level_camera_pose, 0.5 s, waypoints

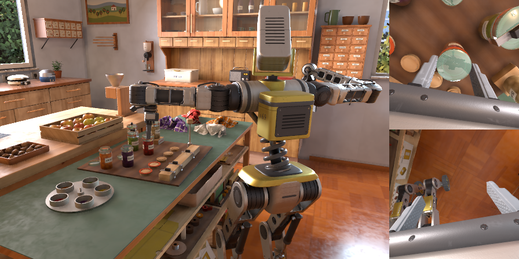R 577 327 1516, 0 100 0, 96 0 28, 110. L -231 442 1433, -10 99 -2, -19 0 98, 57. Base. Camera 555, 0 28 96, 100 -1 0
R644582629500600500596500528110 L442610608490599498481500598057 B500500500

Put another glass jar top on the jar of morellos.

L442610608490599498481500598071
